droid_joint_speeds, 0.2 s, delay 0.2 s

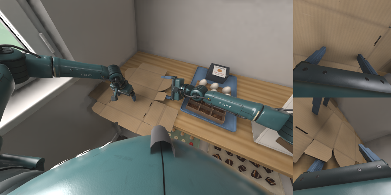R joints 58 40 -83 89 -104 10 -79, 572 -44 910, 54 73 -41, 53 8 85, 100. L joints 90 37 -116 93 -102 54 -137, 515 174 860, 21 -7 -98, 32 95 0, 100. Torso joints 433. Base. Head 6 50. Camera 106 8 1357, 64 7 -77, 10 -99 0

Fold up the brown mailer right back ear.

[0.00, 0.00, 0.00, 0.00, 0.00, 0.00, 0.00, 0.09, 0.00, 0.00, 0.00, 0.00, 0.00, 0.00, 0.01, 0.09, -0.001, 0.000, 0.000, 0.00, 0.00, 0.00]
